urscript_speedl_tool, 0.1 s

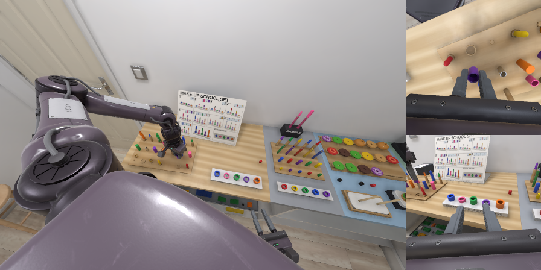R 224 626 76, -17 22 96, 99 0 17, 33. L -140 666 363, 0 100 0, -82 0 57, 20. Base. Head 34 53. Camera 768, 0 80 60, 100 0 0

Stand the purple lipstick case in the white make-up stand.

speedl(in_tool([0.001, 0.000, -0.005, 0.00, 0.00, 0.00]), a=5) # right
rq_move(177) # right
speedl(in_tool([-0.078, -0.224, -0.009, 0.02, 0.03, 0.08]), a=5) # left
rq_move(254) # left
set_base([0.000, 0.000, 0.00])
set_head([0.00, 0.00])
